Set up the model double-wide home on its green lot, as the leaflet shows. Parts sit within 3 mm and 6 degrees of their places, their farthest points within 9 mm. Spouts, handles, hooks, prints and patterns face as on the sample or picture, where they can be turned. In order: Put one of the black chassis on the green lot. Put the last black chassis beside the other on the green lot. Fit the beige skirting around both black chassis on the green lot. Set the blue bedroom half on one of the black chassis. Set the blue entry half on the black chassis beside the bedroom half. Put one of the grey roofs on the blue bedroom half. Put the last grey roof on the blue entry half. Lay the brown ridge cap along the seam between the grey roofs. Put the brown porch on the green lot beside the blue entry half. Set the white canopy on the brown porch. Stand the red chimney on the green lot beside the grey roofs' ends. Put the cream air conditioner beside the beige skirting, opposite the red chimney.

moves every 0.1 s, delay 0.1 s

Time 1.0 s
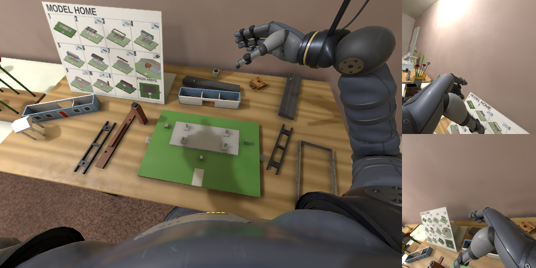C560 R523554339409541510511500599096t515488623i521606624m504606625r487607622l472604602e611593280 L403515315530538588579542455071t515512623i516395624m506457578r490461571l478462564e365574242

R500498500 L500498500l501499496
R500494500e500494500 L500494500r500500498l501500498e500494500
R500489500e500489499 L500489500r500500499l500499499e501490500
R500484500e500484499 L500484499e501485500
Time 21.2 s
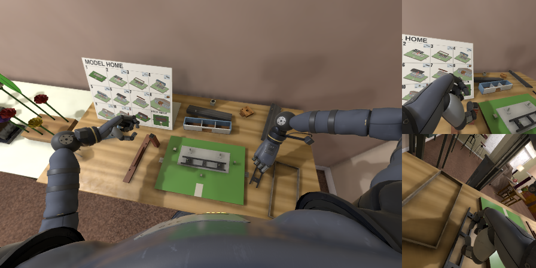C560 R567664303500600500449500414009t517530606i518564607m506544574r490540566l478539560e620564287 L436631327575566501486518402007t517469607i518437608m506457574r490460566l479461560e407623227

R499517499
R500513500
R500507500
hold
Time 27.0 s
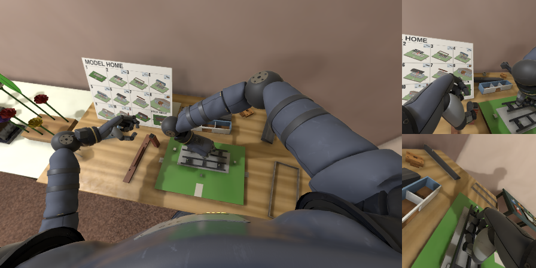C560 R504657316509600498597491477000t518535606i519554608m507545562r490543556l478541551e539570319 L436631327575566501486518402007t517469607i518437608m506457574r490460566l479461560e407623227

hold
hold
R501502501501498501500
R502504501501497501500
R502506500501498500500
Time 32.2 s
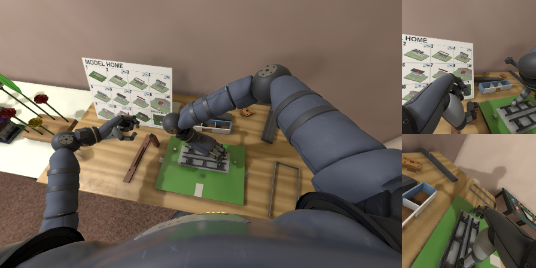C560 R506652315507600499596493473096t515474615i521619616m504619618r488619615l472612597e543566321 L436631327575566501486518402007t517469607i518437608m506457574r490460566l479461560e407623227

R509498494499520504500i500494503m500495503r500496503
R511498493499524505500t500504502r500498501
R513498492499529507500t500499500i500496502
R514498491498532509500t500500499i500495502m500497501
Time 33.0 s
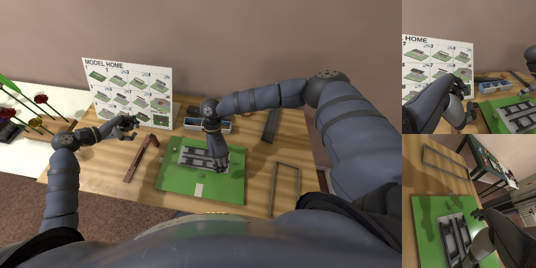C560 R515650308481598499541507409096t515480619i521611621m504612622r488613618l472610598e576568318 L436631327575566501486517402007t517469607i518437608m506457574r490460566l479461560e407623227

R516500488495533514500
R517501488495533514500
R519501487494534514500
R521501486493534514500
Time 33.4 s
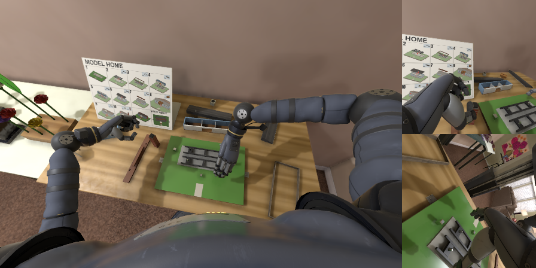C560 R522650303462592507489503401096t515482620i521612620m504613622r488613618l472610598e602570304 L436631327575566501486517402007t517469607i518437608m506457574r490460566l479461560e407623227

R523501485492533514500
R525502483492533513500
R528502482491533511500
R530502481489533510500
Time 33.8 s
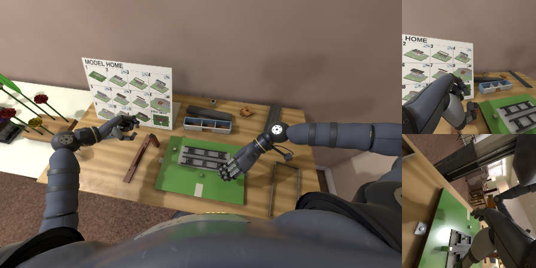C560 R532650297451585519442484420096t515482620i521612620m504613622r488613618l472610598e623570281 L436631327575566501486518402007t517469607i518437608m506457574r490460566l479461560e407623227

R534503480488534508500
R537504478488534505500
R539504478487533501500
R540504478487532498500
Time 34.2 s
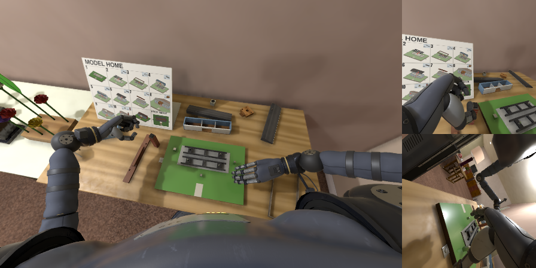C560 R548652288456585528413467464096t515482620i521612620m504613622r488613618l472610598e633561260 L436631327575566501486518403007t517469607i518437608m506457574r490460566l479461560e407623227

R541505478488530494500
R541506479489527491500
R539506480491524488500
R536506482492521487500e501480481
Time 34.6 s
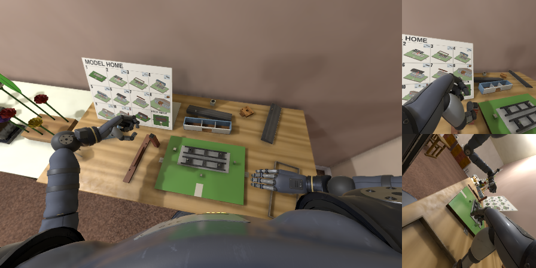C560 R567655278478594527404475511096t515482620i521612620m504613622r488613618l472610598e636548250 L436631327575566501486518402007t517469607i518437608m506457574r490460566l479461560e407623227

R532507485494516487500
R527507489496511489500
R521506492497507492500
R515504496498504495500
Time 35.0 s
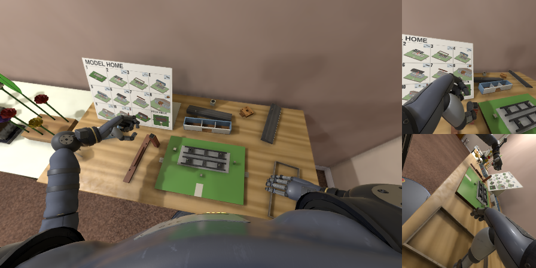C560 R581658272501598521406494533096t515482620i521612620m504613622r488613618l472610598e636541243 L436631327575566501486518403007t517469607i518437608m506457574r490460566l479461560e407623227

R509502498499501497500
hold
hold
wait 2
R499508500
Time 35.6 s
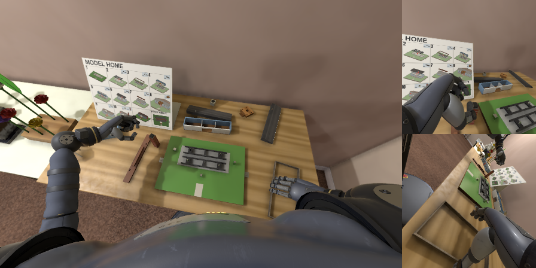C560 R585659271505598520406498535096t515482620i521612620m504613622r488613618l472610598e636540241 L436631327575566501486518402007t517469607i518437608m506457574r490460566l479461560e407623227

R500515501
R501516501
R500513500
R499507500
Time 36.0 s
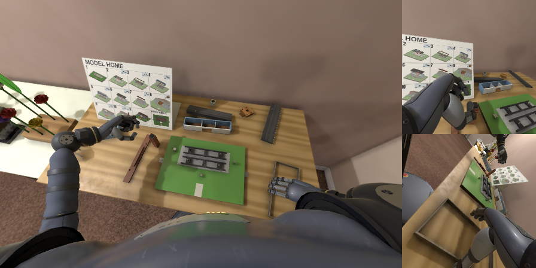C560 R585664271505598520406498535096t515482620i521612620m504613622r488613618l472610598e636545244 L436631327575566501486518402007t517469607i518437608m506457574r490460566l479461560e407623227

R500502500500500499500
hold
hold
hold
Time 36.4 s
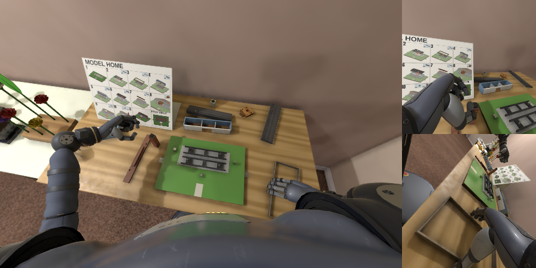C560 R585666271506598520406498535096t515482620i521612620m504613622r488613618l472610598e636546245 L436631327575566501486518402007t517469607i518437608m506457574r490460566l479461560e407623227

Rt500505503i500496502m500494503r500496503l500495504
hold
Rt500506503m500494503r500495503
Rt500507502i500498502m500495501r500494501l500495503
Ri500498502m500495500r500493501
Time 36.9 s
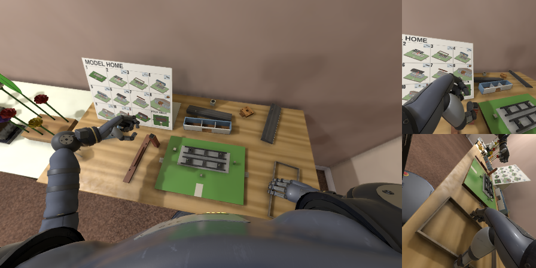C560 R585666271506598520406498535096t515486622i521608622m504607625r488609621l472605602e636546245 L436631327575566501486518402007t517469607i518437608m506457574r490460566l479461560e407623227

Rt501500500i500496502m500499500r500495500
Rt500503501i500497501r500499500
Rt500511503i500495501m500499501
Rt499519504i500493502m500496501r500498500
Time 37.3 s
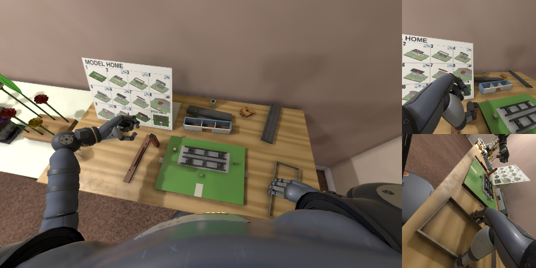C560 R585666271506598520406498535096t515486622i521607624m504606625r488604621l472602604e636546245 L436631327575566501486518402007t517469607i518437608m506457574r490460566l479461560e407623227

Rt499519504m500495501
Rt500521504i500489503m500491500r500497501l501498501
Rt500519504i500488504r500496501l501497501
hold
Rt500520504m500492501
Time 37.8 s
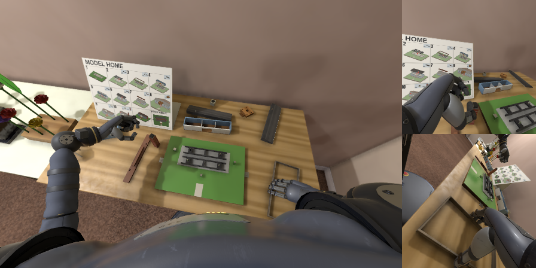C560 R585666271506598520406498535096t515489623i521607624m504606625r487604621l472600605e636546245 L436631327575566501486518402007t517469607i518437608m506457574r490460566l479461560e407623227

hold
R500498500
R500492500
R500487500
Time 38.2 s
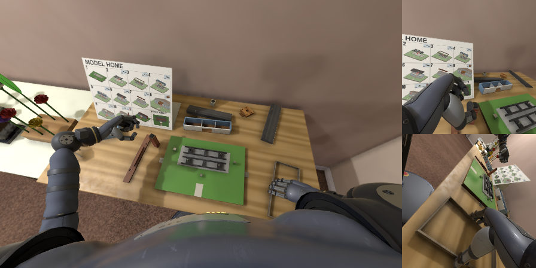C560 R585665271506598520406498535096t515488623i521607624m504605625r487603621l472598605e636546245 L436631327575566501486517402007t517469607i518437608m506457574r490460566l479461560e407623227

R500485499
R500488499
hold
Ri499490503
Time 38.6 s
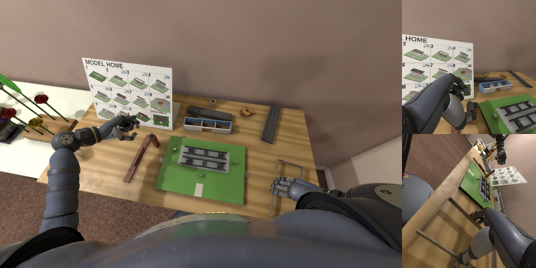C560 R585659271506598520406498535096t515488623i521607624m504605625r487603621l472598605e636541241 L436631327575566501486518403007t517469607i518437608m506457574r490460566l479461560e407623227

hold
hold
R499499500500497500500
R498498500500493501500
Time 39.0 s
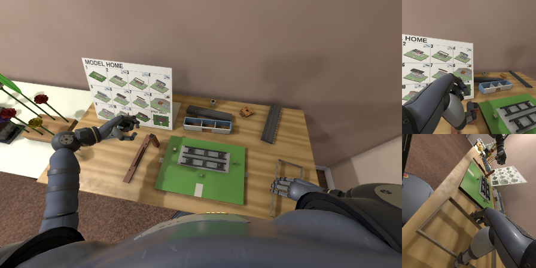C560 R585659271505598520406498534096t515489623i521607624m504605625r487603621l472598605e636541241 L436631327575566501486518402007t517469607i518437608m506457574r490460566l479461560e407623227

R497497501501489501500
R496496502501485500500
R493495504501480501500
R490495505501477502500
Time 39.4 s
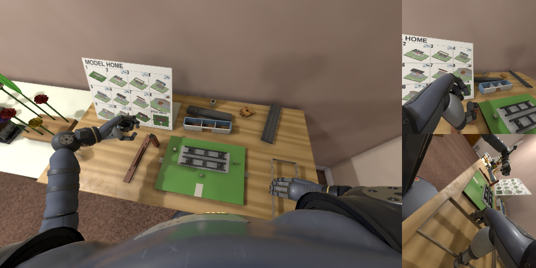C560 R583658272501598522401497515096t515489623i521607624m504605625r487603621l472598605e636539245 L436631327575566501486518402007t517469607i518437608m506457574r490460566l479461560e407623227

R486494507501475502500
R482493510502474502500
R476491514502474502500
R471489518502475502500
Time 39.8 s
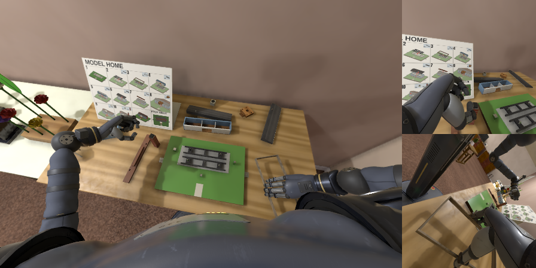C560 R575655275489597522403494477096t515489623i521607624m504605625r487603621l472598605e635539254 L436631327575566501486518402007t517469607i518437608m506457574r490460566l479461560e407623227

R467488520502477501500
R465488521502479501500t499520504i500491503r501497501
R465490522502479499500
R465492523501480497500e489589482
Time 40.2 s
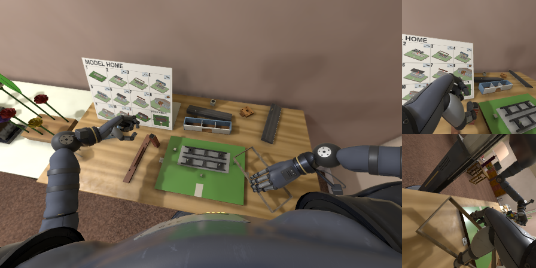C560 R560650283479596518417493444096t515489623i521607624m504605625r488602622l472598605e635550255 L436631327575566501486517402007t517469607i518437608m506457574r490460566l479461560e407623227

R462494524501480497500e474589505
R457496525500478497500
R454498525500478496500
R453499524500479497500
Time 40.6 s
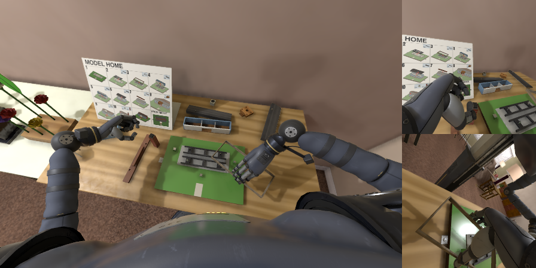C560 R542648294478597513439497421096t515489623i521607624m504605625r488602622l472598605e625588256 L436631327575566501486518403007t517469607i518437608m506457574r490460566l479461560e406623227

R453500522499480498500
R454502521499480498500
R455505521500482498500
R457507519500484499500
